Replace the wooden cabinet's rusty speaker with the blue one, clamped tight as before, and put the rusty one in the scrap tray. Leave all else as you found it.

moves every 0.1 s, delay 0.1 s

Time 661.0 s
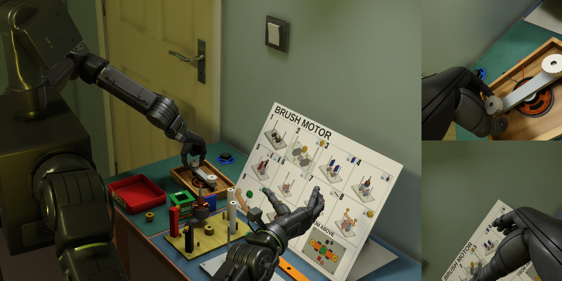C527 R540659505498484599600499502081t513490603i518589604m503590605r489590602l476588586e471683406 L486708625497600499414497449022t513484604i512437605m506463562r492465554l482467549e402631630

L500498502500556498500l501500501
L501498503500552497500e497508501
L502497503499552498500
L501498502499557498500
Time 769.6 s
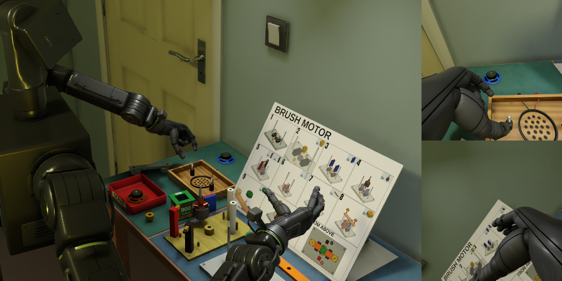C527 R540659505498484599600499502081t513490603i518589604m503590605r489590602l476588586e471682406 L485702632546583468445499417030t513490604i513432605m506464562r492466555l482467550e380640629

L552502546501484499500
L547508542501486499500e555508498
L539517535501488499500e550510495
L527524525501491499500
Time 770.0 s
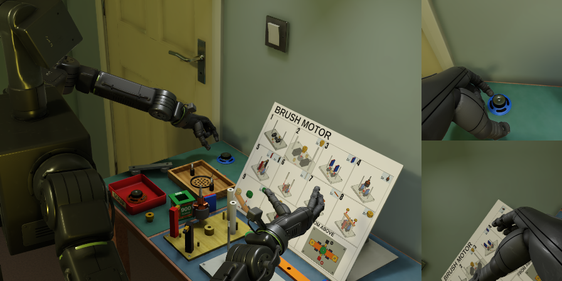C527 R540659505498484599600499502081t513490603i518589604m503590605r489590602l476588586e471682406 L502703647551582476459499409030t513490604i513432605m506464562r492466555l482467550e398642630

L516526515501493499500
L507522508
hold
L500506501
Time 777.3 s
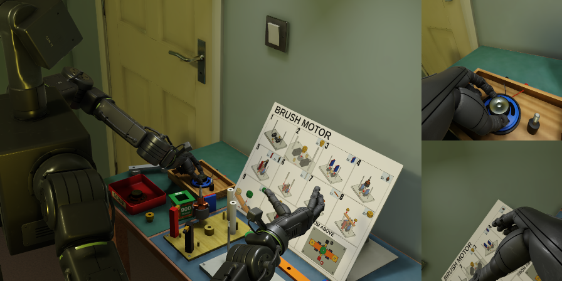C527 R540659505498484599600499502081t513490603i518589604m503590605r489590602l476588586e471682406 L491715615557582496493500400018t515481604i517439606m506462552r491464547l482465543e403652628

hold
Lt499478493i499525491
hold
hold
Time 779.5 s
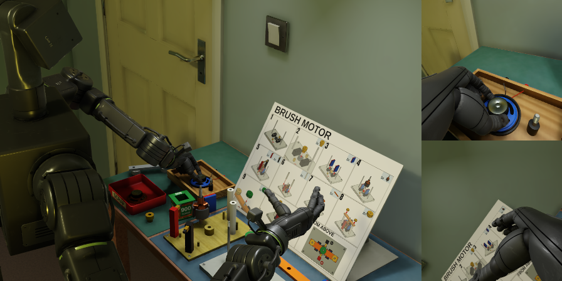C527 R540659505498484599600499502081t513490603i518589604m503590605r489590602l476588586e471682406 L490715615557582497493501400017t516481604i512440606m506462552r491464547l482465543e403652628

L499499500
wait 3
L499500500t500484496i503518495
L499501500t500495499i501505499
L499502499t500501500i500499500
Lt500502500i500498500
Lt500502500i500498500
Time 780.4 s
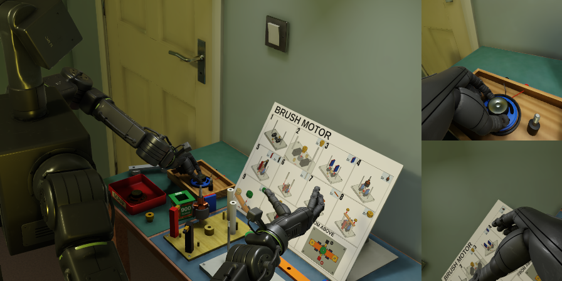C527 R540659505498484599600499502081t513490603i518589604m503590605r489590602l476588586e471682406 L490715615557582497493501400019t516482604i512439606m506462552r491464547l482465543e403652628

L500502500t500502500i500497500
Lt499504500i499494500m500501502r500500501l500500501
Lt498504500i500494500m500501505r500501504l500501503
Lt497503500r500501503
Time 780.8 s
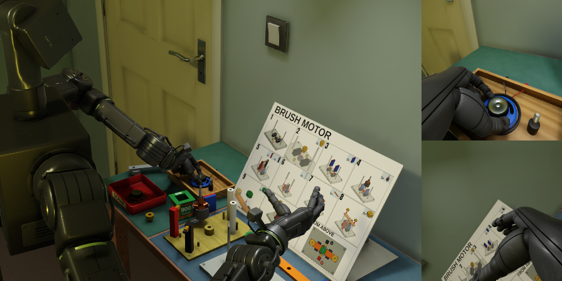C527 R540659505498484599600499502081t513490603i518589604m503590605r489590602l476588586e471682406 L490715615557582497493501400023t516484604i512436605m506462553r491464547l482465543e403652627

Lm500500505r500501505l501502504
Lm500500505r500500503l500500503
L499499500r500499503
L499497500t499500500m500501503r500500502l500500501
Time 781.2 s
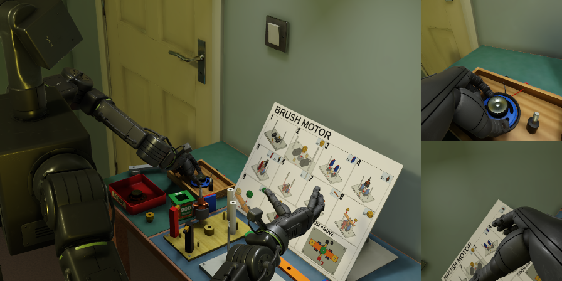C527 R540659505498484599600499502081t513490603i518589604m503590605r489590602l476588586e471682406 L491715615557582497493501400026t514487604i513433605m506463560r491465553l482466548e403652627

L499491500l500500501
L499484500i500501500
L498477500500499500500r500501501l501500501
L493473503500497501500i500502500
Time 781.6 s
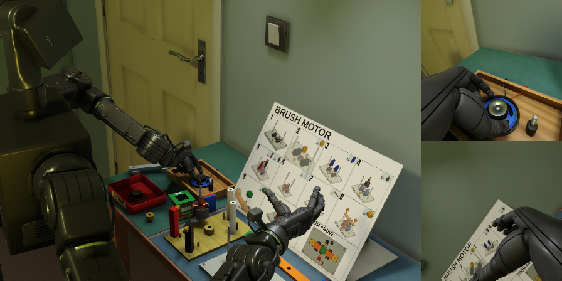C527 R540659505498484599600499502081t513490603i518589604m503590605r489590602l476588586e471682406 L490712615557582497493500400026t513487604i513433605m506464562r491465554l481466549e403652628

L481470509500495502500
L468471517500492502500l500501501
L454479525500490503500
L446487530500488504500
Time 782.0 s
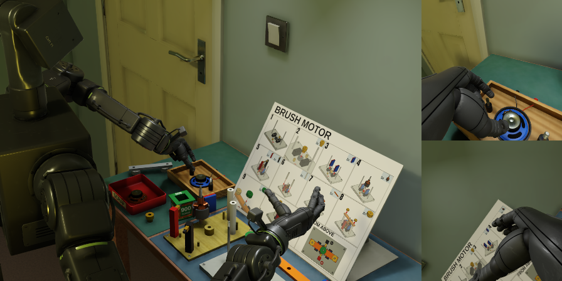C527 R540659505498484599600499502081t513490603i518589604m503590605r489590602l476588586e471682406 L484703619556583500499500400026t513487604i513434605m506464562r491466555l482467550e397648629

L441496531500487504500
L442501531500487504500
L449509527500489503500
L458517522499491503500
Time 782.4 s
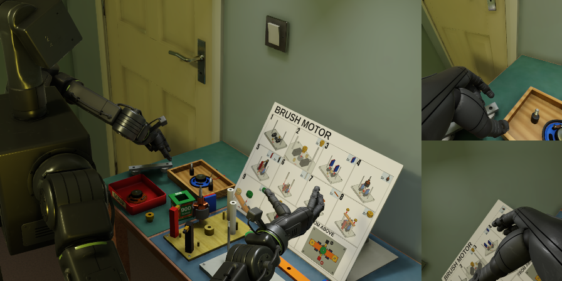C527 R540659505498484599600499502081t513490603i518589604m503590605r489590602l476588586e471682406 L466702629552585507513500401026t513487604i513434605m506464562r491466555l482467550e381643628

L472522515500494502500
L483522509500495502500
L492515504
hold
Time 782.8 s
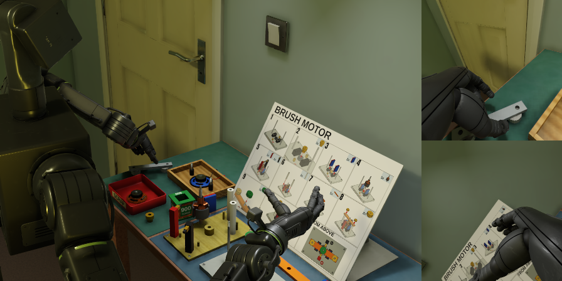C527 R540659505498484599600499502081t513490603i518589604m503590605r489590602l476588586e471682406 L457708634550586510520500402026t513487604i513434605m506464562r491466555l482467550e374642627

hold
L499500499
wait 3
L500505499
L499510499
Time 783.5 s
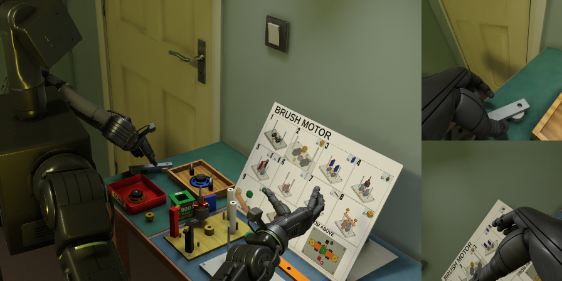C527 R540659505498484599600499502081t513490603i518589604m503590605r489590602l476588586e471682406 L456710634549587511521500402026t513487604i513434605m506464562r491466555l482467550e375643627

L499513499
L499512500
L499510500
L499507500
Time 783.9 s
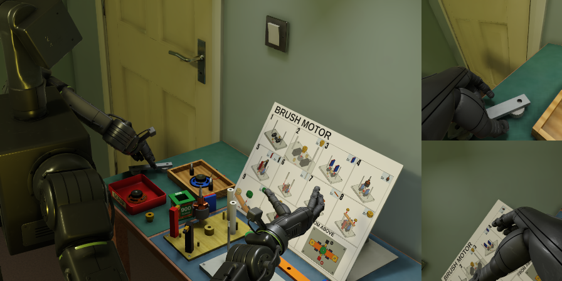C527 R540659505498484599600499502081t513490603i518589604m503590605r489590602l476588586e471682406 L456713634549587511521500402026t513487604i513434605m506464562r491466555l482467550e376644627

L499504499
hold
hold
hold
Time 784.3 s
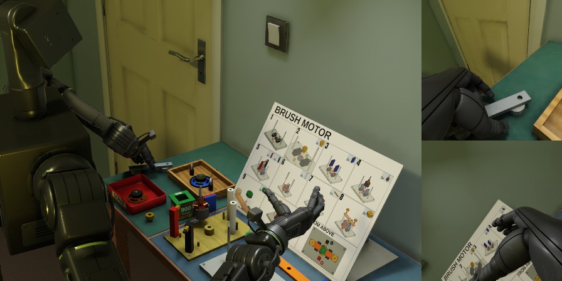C527 R540659505498484599600499502081t513490603i518589604m503590605r489590602l476588586e471682406 L456715634549587511521500402026t513487604i513434605m506464562r491466555l482467550e376645627

Lt500497500i500503500
L500500499t500492500i500509500
Lt500488500i500512500
Lt500489500i501512500
L500499500t500491500i500506500
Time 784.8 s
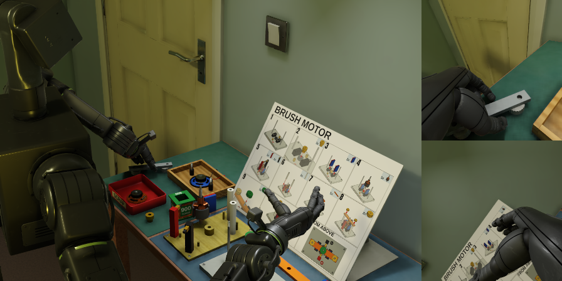C527 R540659505498484599600499502081t513490603i518589604m503590605r489590602l476588586e471682406 L456716634549587511521500402018t513482604i512440606m506464562r491466555l482467550e377645627

Lt500497500i500505500
Lt500499499i500505499
Lt501494498i502510497m500500498r500500499l501500499
Lt501488496i502513495m500500497r500500497l501500498
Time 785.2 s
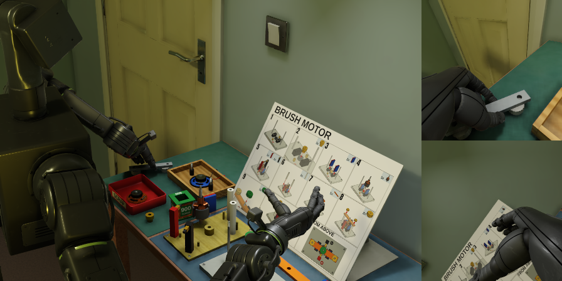C527 R540659505498484599600499502081t513490603i518589604m503590605r489590602l476588586e471682406 L457716634549587511521500402007t513476605i513448606m506464562r491466555l482467550e377645627

Lt501487496
Lt501485496i502513496m500500497l501500498
Lr500500498l501500498
Lm500500497r500500498
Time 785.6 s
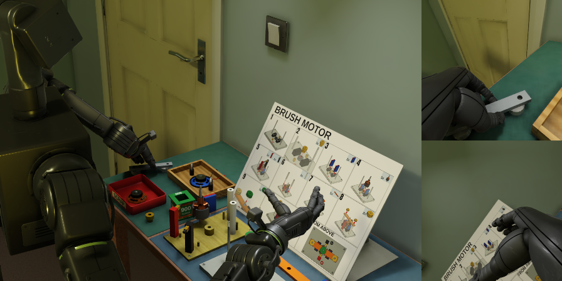C527 R540659505498484599600499502081t513490603i518589604m503590605r489590602l476588586e471682406 L457716634549587511521500402006t513475604i513449605m506464559r492466553l483467548e377645627

Lt502487496i503514495r500500498l500500498
hold
L499500499m500500497r500500498l500500498
hold
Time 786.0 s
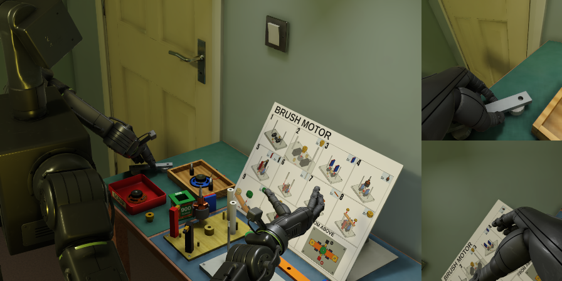C527 R540659505498484599600499502081t513490603i518589604m503590605r489590602l476588586e471682406 L457716634549587511521500402006t513475604i514449606m506464556r492467550l482467546e377645627

hold
Lm500499499r500499499l500499499
L500498500
L500493500
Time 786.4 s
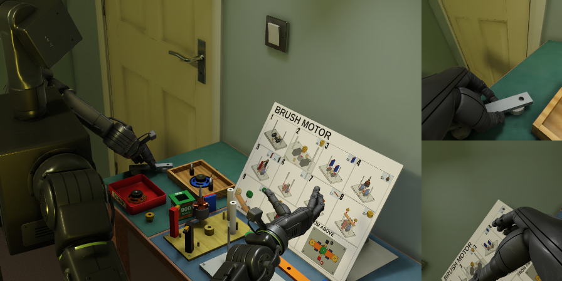C527 R540659505498484599600499502081t513490603i518589604m503590605r489590602l476588586e471682406 L457716634549587511521500402006t513475604i515449606m506463554r492466549l482467544e377645627

L500485500500501500500
L500478499500505500500t503486496m500499499r500499499l500499499
L502473498500509501500
L507470495500515502500
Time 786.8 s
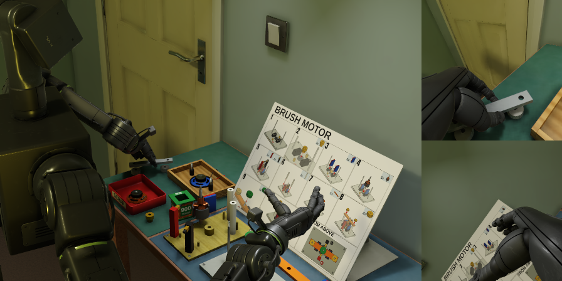C527 R540659505498484599600499502081t513490603i518589604m503590605r489590602l476588586e471682406 L457711634549587510519500402006t513475604i515449606m506462553r492465548l482466543e375643627

L513469493500520502500
L518474490500523502500r499499499
L523479487500524502500
L525487486500524502500
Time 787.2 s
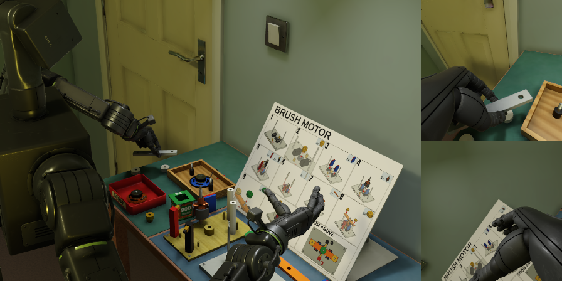C527 R540659505498484599600499502081t513490603i518589604m503590605r489590602l476588586e471682406 L460703632548588501501500400007t514475605i515449606m506462552r492465547l482465543e371640626

L526492485500524502500
L526496485501524502500
L526498485501524502500e514499505
L527499485501524502500
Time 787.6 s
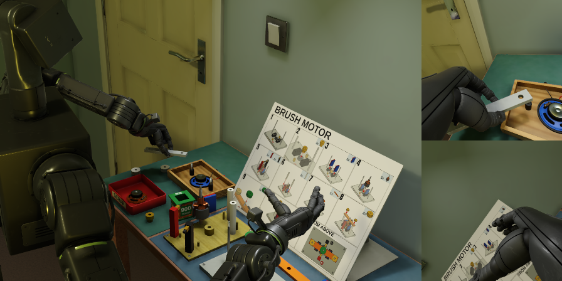C527 R540659505498484599600499502081t513490603i518589604m503590605r489590602l476588586e471682406 L468700627544589489474500403007t514475605i515449606m506462552r491464547l482465543e373640627

L526499485501524502500
L527499485501524502500
L527498485501524501500
L528499484501524501500
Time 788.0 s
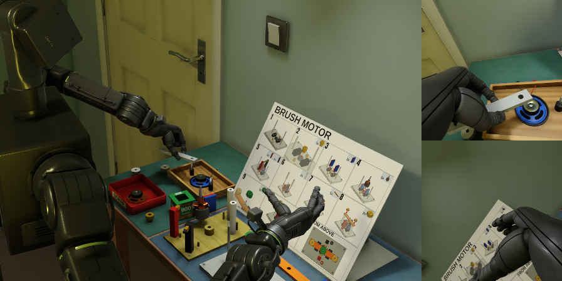C527 R540659505498484599600499502081t513490603i518589604m503590605r489590602l476588586e471682406 L478700621536591478447500415007t514475605i515449606m506462552r491464547l482465543e378640628

L529500483501523501500
L530503483502523501500
L530507483502522501500
L524511486502518501500
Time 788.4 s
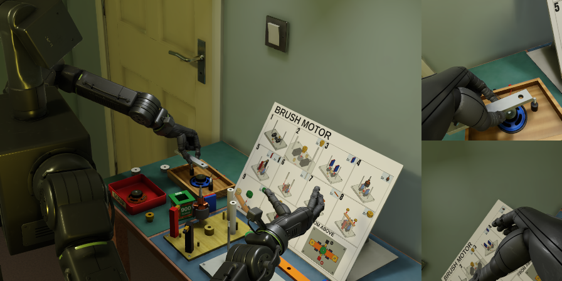C527 R540659505498484599600499502081t513490603i518589604m503590605r489590602l476588586e471682406 L488701616528592471427500432007t514475605i515449606m506462552r491464547l482465543e386641629

L516513490501513501500
L508510494501508500500
L503506497500504500500
L500502499
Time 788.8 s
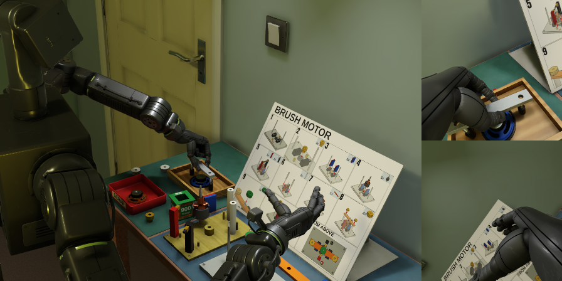C527 R540659505498484599600499502081t513490603i518589604m503590605r489590602l476588586e471682406 L493705613522592468417500444007t514475605i515449606m506462552r491464547l482465543e393642630

hold
Lt503486496i500514495
hold
L499500500499498499500
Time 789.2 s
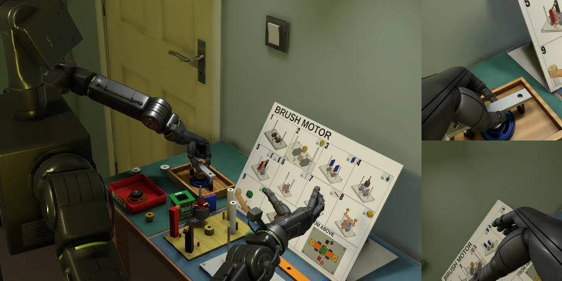C527 R540659505498484599600499502081t513490603i518589604m503590605r489590602l476588586e471682406 L493705613522592468417500444007t515475605i513449606m506462552r491464547l482465543e394642630

L499501502497496498500
L499501502497495497500
L499501502
L499500500499498499500t499487496
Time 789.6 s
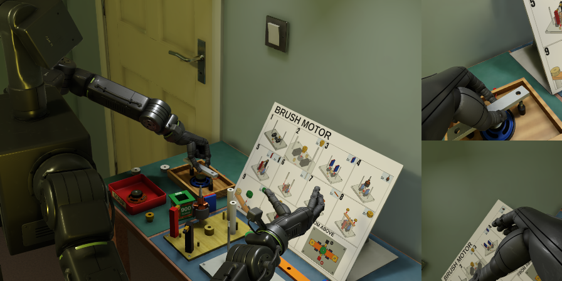C527 R540659505498484599600499502081t513490603i518589604m503590605r489590602l476588586e471682406 L493706613525591466419500441007t516475605i513449606m506462552r491464547l482465543e393643630

hold
hold
hold
hold
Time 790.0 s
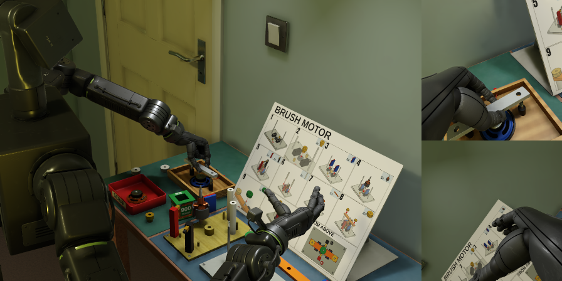C527 R540659505498484599600499502081t513490603i518589604m503590605r489590602l476588586e471682406 L493706613526591466420500440007t515475605i513449606m506462552r491464547l482465543e393643630

L500499500501504499500
L500499500501508498500
L500499500502511498500
L500499500502511498500
L500499500501508499500
